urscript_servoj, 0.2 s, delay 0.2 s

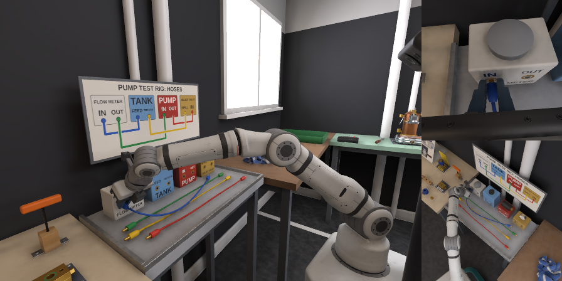R joints -54 46 53 -35 53 58, 604 587 60, 65 13 -75, 19 -98 -1, 15. Torso joints 229. Camera -46 781 391, 73 -66 -20, -67 -74 -2
servoj([-0.9504, 0.8010, 0.9326, -0.6035, 0.9249, 1.0083])
rq_move(220)
set_torso([0.229])

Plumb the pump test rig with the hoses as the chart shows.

servoj([-0.9515, 0.7991, 0.9348, -0.6033, 0.9256, 1.0090])
rq_move(185)
